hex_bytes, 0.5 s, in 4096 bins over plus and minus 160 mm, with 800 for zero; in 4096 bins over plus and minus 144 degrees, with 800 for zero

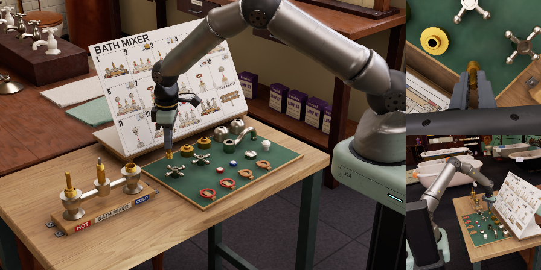R -111 784 1438, 0 100 0, -9 0 -100, 10. Base. Camera 1680, -1 47 89, 100 1 0

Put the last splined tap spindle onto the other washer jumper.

60BC4453A800800800FFF800800800
